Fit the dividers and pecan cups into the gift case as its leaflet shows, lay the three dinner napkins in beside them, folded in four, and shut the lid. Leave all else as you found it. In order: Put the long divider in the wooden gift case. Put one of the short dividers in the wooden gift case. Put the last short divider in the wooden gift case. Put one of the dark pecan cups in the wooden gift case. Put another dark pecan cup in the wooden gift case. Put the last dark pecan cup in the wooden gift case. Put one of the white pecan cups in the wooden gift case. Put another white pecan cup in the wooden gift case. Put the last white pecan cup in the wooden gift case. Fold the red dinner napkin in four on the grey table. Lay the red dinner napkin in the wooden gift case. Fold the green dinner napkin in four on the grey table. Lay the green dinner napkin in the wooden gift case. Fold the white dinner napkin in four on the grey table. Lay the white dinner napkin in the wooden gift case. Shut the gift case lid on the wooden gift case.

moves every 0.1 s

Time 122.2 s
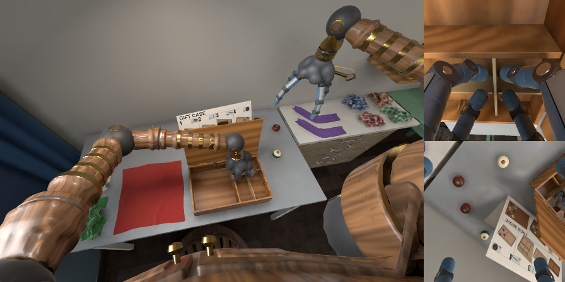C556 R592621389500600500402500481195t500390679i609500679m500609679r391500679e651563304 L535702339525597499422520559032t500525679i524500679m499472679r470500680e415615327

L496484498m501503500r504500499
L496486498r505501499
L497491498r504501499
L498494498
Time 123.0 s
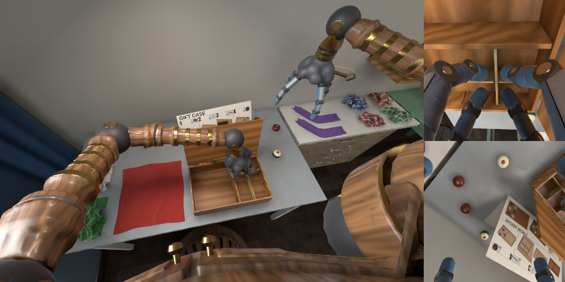C556 R592621389500600500402500481195t500390679i609500679m500609679r391500679e651563304 L533695338524597499422520559030t500525679i524500679m500475679r475500679e413612328

L494495497500500502500e501493504
L489491495500501504500e500489506
L484488492500501506500e498487506
L478483490500500508500
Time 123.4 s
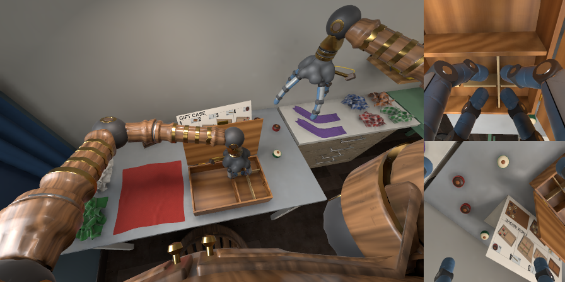C556 R592621389500600500402500481195t500390679i609500679m500609679r391500679e651563304 L527691336518598499421515560030t500525679i524500679m500475679r475500679e412608330

L473480488500500510500
L470478487500501511500
L467478486500500511500
L462483487500496508500e484484502
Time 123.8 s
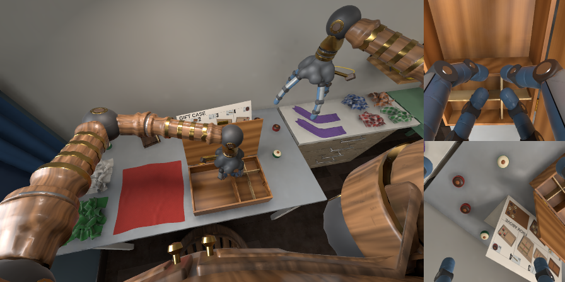C556 R592621389500600500402500481195t500390679i609500679m500609679r391500679e651563304 L515683331504600500420503560030t500525679i524500679m500475679r475500679e408600333

L459490488500491505500e473491496
L457494489499488503500e465498490
L456497489499487501500e461502485
L455498490499487500500e460501482
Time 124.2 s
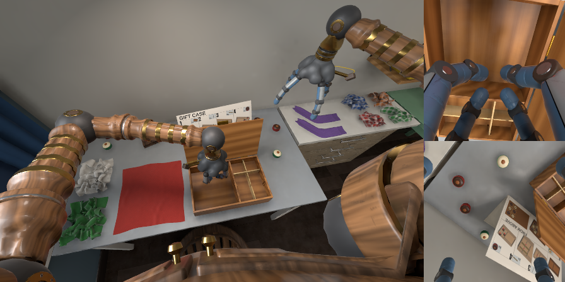C556 R592621389500600500402500481195t500390679i609500679m500609679r391500679e651563304 L494680326501600500410500543030t500525679i524500679m500475679r475500679e393598328

L456499490499487501500e459501480
L456499491500487501500
L456498490500487501500
L456498490499487500500
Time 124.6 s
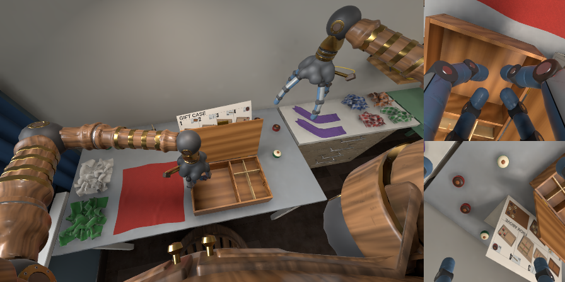C556 R593621389500600500402500481195t500390679i609500679m500609679r391500679e652563304 L475679323500600500403500524030t500525679i524500679m500475679r475500679e373598318

L456498490499487500500
L456499490500487501500e463495470
L456498490500487501500e464491469
L456498491500487501500e465493465
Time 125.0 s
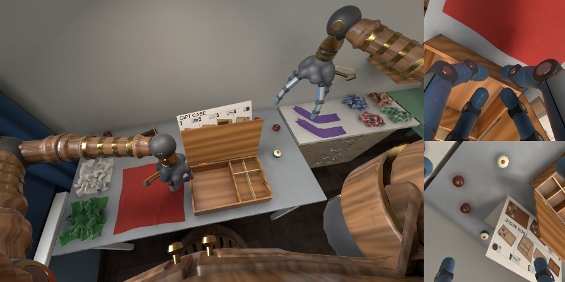C556 R593621389500600500402500481195t500390679i609500679m500609679r391500679e652563304 L455678319500600500400500504030t500525679i524500679m500475679r475500679e355596303

L456498492500487501500e467494462
L459499494499487500500e470492463
L462500500499487500500e476493467
L468501511500486501500
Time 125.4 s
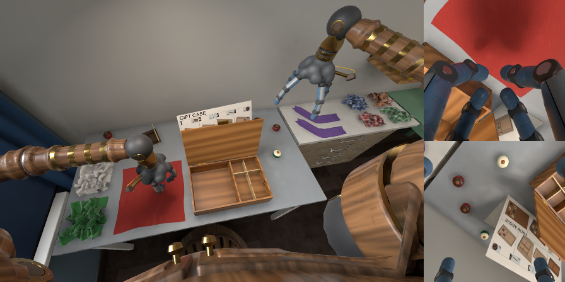C556 R593621389500600500402500481195t500390679i609500679m500609679r391500679e652563305 L438678319500600500401500483030t500525679i524500679m500475679r475500679e341594286

L474501523500485501500
L478502530500484500500
L480503533500484500500
L481503534500485501500
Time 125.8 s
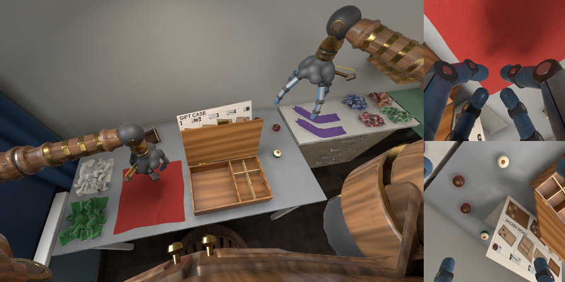C556 R593621389500600500402500481195t500390679i609500679m500609679r391500679e652563304 L428679333500600499408500460030t500525679i524500679m500475679r475500679e339594281

L481503534501485501500
L481503534501485500500e503501505
L481503534501485500500
L481503533501484500500
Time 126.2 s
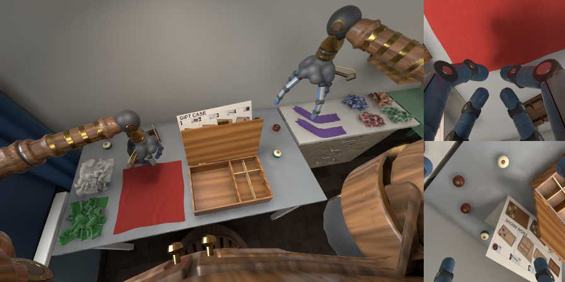C556 R593621389500600500402500481195t500390679i609500679m500609679r391500679e652563304 L420681349500600499421500439030t500525679i524500679m500475679r475500679e340595283

L481503534501484500500
L481503534501485500500
L482504534501485500500
L485506535501486501500e511501517
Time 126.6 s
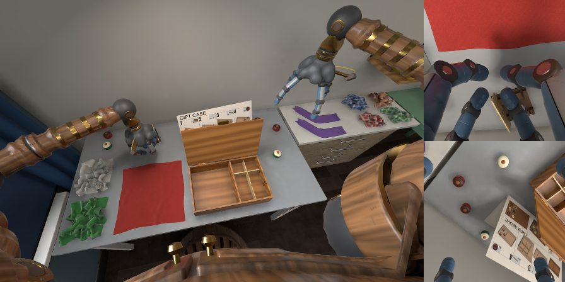C556 R593621389500600500402500481195t500390679i609500679m500609679r391500679e652563304 L412683364501600499437500422030t500525679i524500679m500475679r475500679e343598286

L489508537501488501500
L493509540501490500500
L495511540501491500500
L496512540502492501500e523504527
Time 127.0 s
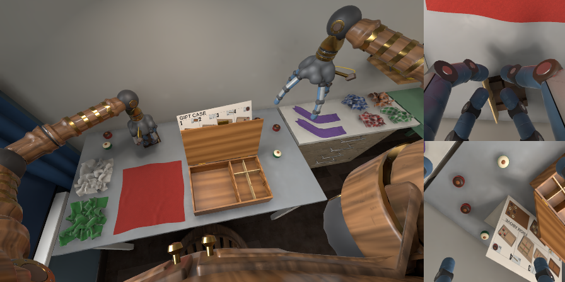C556 R593621389500600500402500481195t500390679i609500679m500609679r391500679e652563304 L409688383500600499450499413030t500525679i524500679m500475679r475500679e351600295

L497513540502492501500e525503528
L497513541501492500500e528504528
L497513539501492500500e530504527
L498515533502492501500e528505523
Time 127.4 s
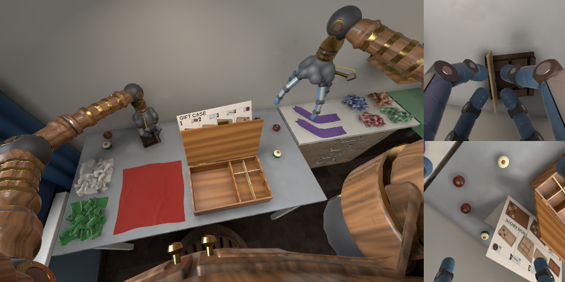C556 R593621389500600500402500481195t500390679i609500679m500609679r391500679e652563304 L408694400501600498462499408030t500525679i524500679m500475679r475500679e363601307

L498517526502494501500e525506518
L498517515
L499516507502499500500
L500512502
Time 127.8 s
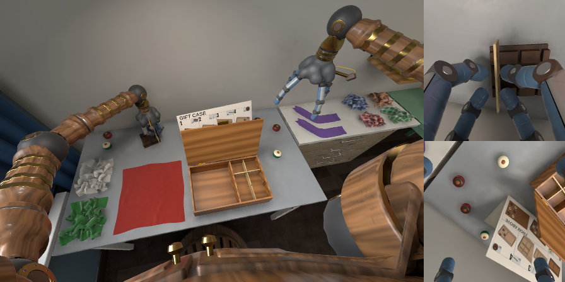C556 R593621389500600500402500481195t500390679i609500679m500609679r391500679e652563303 L408702407500600499466499406030t500525679i524500679m500475679r475500679e370604312

L499507500
L499503500
hold
hold
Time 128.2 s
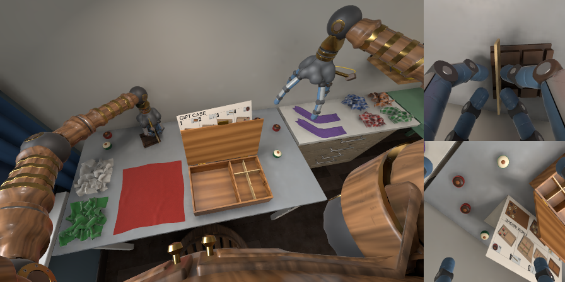C556 R593621389500600500402500481195t500390679i609500679m500609679r391500679e652563304 L408703407500600500466500406030t500525679i524500679m500475679r475500679e371605313

hold
L499501498
L498504498500499500500
L498508499500498500500
L498511499500498500500
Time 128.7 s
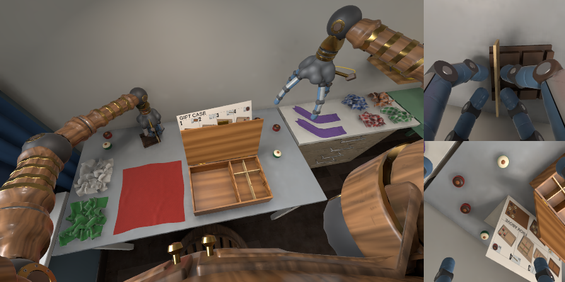C556 R593621389500600500402500481195t500390679i609500679m500609679r391500679e652563304 L407706408500600500468500405030t500525679i524500679m500475679r475500679e372606313

L498515498500498500500
L498517499
L499515499
L499513498e509504504
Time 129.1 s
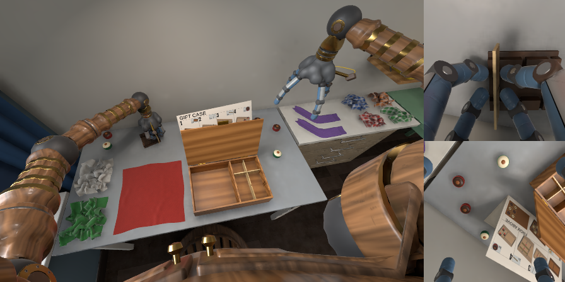C556 R593621389500600500402500481195t500390679i609500679m500609679r391500679e652563304 L407713407500600499469500405030t500525679i524500679m500475679r475500679e375610313

L499509498
L499505499
hold
hold
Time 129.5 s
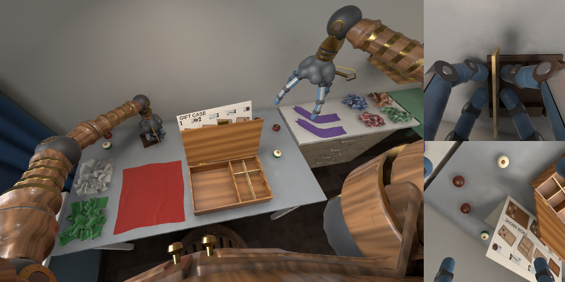C556 R593621389500600500402500481195t500390679i609500679m500609679r391500679e652563304 L407716407500600500469500405030t500525679i524500679m500475679r475500679e376611313

Lt500498500i497500500m500504500r503500500
Lt500495500i495500500m500506500r506500500
Li494500500m500506500
Lt500495500i499500499m500506499r506500499
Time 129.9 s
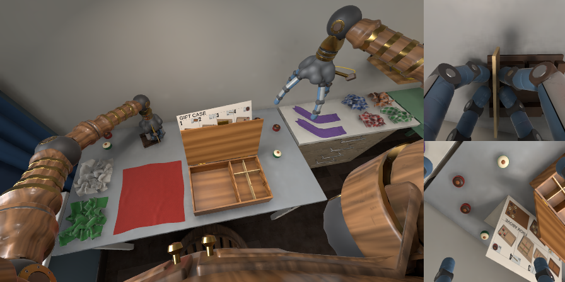C556 R593621389500600500402500481195t500390679i609500679m500609679r391500679e652563304 L407716407500600500469500405021t500521679i521500680m500480680r479500679e376611313

Lt500495500i500500499m500506499r506500499
Lt500495500m500506499r501500499
Lt500501500m500505500
Lm500505500
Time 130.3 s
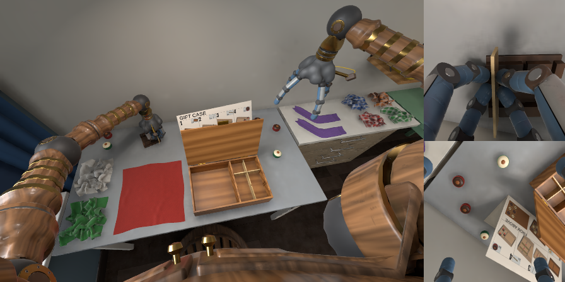C556 R593621389500600500402500481195t500390679i609500679m500609679r391500679e652563304 L407716407500600500469500405011t500517679i521500679m501487679r482500678e376611313

Lt500494497i493500497m499507496r507500497
Lt500484492i480500489m499519487r521500489
Lt500477486i470500480m499529477r531499479
Lt500479486i472500480m497530475r529498479
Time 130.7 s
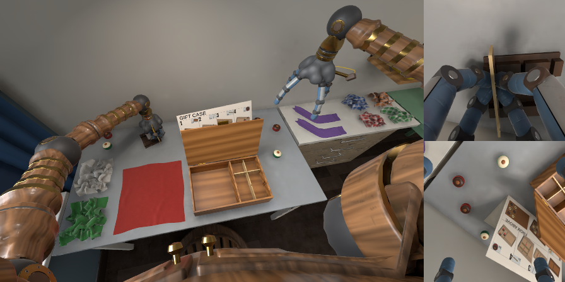C556 R593621389500600500402500481195t500390679i609500679m500609679r391500679e652563304 L407716407500600500469500405001t500512676i513499675m502491676r489502675e376611313

Lm497530476r527497480
Lt500481487m497528478r527496481
Lr526496481
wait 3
L500498499t500481488m496528479r526495482
L500496499
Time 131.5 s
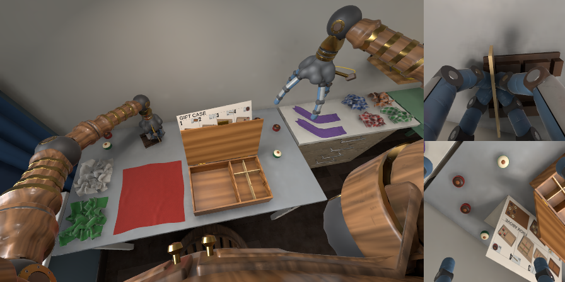C556 R593621389500600500402500481195t500390679i609500679m500609679r391500679e652563304 L407716407500600500469500405001t500511676i513499675m502490676r489502675e376610313

L499492499i473501480r526494481
L499489498
L499487498
L499486499
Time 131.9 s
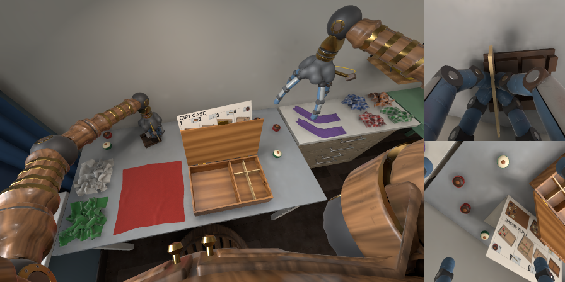C556 R593621389500600500402500481195t500390679i609500679m500609679r391500679e652563304 L407712407500600500469500405001t500511676i513499675m502490677r489501676e374609312

L499486499
L500486498t501482488i472501479r526493481
L500486499
L499488499e500492504
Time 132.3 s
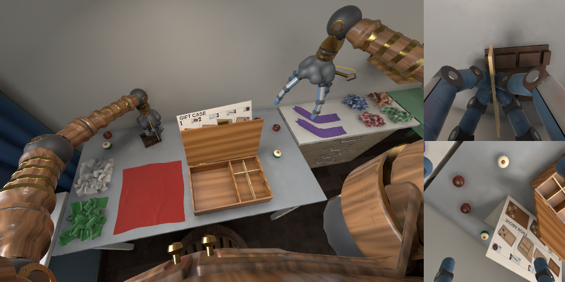C556 R593621389500600500402500481195t500390679i609500679m500609679r391500679e652563304 L407706407500600500469500405001t500511676i513499675m502490677r489501676e372607312

L499492499
L499495499t501482488i472500478m495528479
hold
hold
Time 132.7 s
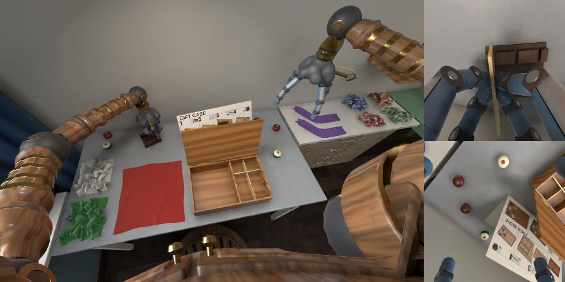C556 R593621389500600500402500481195t500390679i609500679m500609679r391500679e652563304 L407704407500600500469500405001t500510676i513498674m502490677r489501676e371605313

Lt501483488i472501478r526492481
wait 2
L500497498
L500494498t501484489i471501477r526491481
L499490498
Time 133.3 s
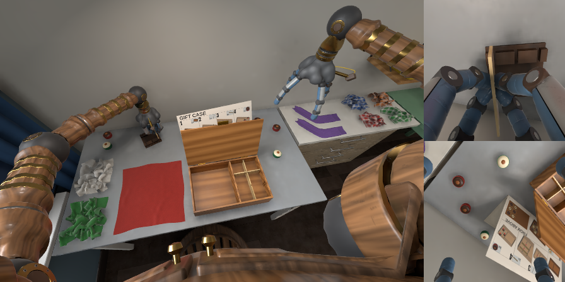C556 R593621389500600500402500481195t500390679i609500679m500609679r391500679e652563304 L407702407500600500469500405001t500510676i513498674m502489677r489501676e371605312

L499487498
L500483495
L501481491t501484490m494528480
L502482484500504500500
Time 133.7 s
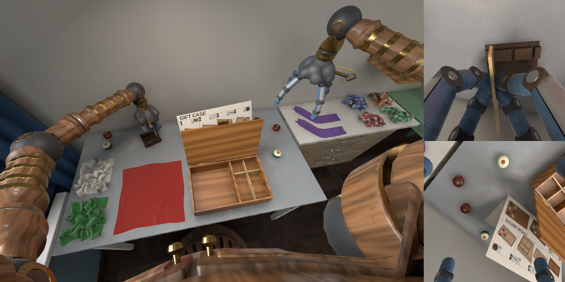C556 R593621389500600500402500481195t500390679i609500679m500609679r391500679e652563303 L407696405500600500469500405001t500510676i513498674m502489677r489500676e367602311

L503484477500509500500t501484490r526490482e484493490
L504485469499511500500t501484489i471501476e481493486
L504487464499511499500t501485489e481496483
L505489462499512499500t501485489r526490481e481497481
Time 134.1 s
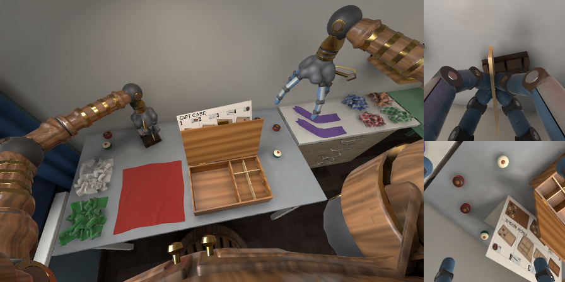C556 R593621389500600500402500481195t500390679i609500679m500609679r391500679e652563304 L409689393500600501455500411001t500510676i512498674m502489677r489500676e357600303

L505489462499512500500t501485490e483498482
L506489461499512500500t501485490r526489481e484497483
L506489462499512499500t501485490m493528479e484495483
L505489462499512499500t501485490i471502476e485493484
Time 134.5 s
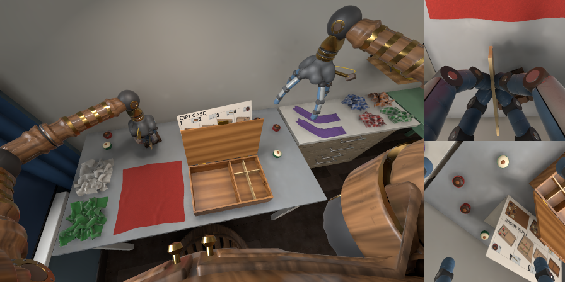C556 R593621389500600500402500481195t500390679i609500679m500609679r391500679e652563304 L412684377500600501439501420002t500510676i512498674m502489677r489500676e349598294

L505489462499512500500t501485490
L506489461499512500500t501486490
L507490462499512500500t501486491r526488481
L509492463499512500500t501486491
